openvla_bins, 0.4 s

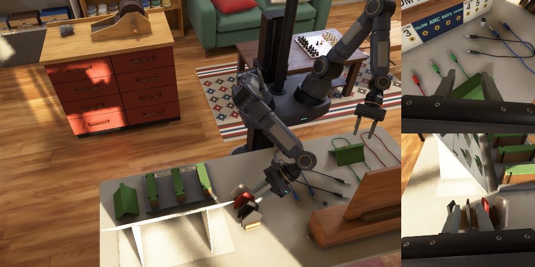R 208 230 1202, -74 60 31, -26 -67 70, 28. L 683 3 1357, -29 95 6, -89 -29 35, 46. Base. Camera 1148, -4 -71 -70

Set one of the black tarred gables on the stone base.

128 128 128 128 128 128 64 134 126 136 129 168 168 106 128 128 128
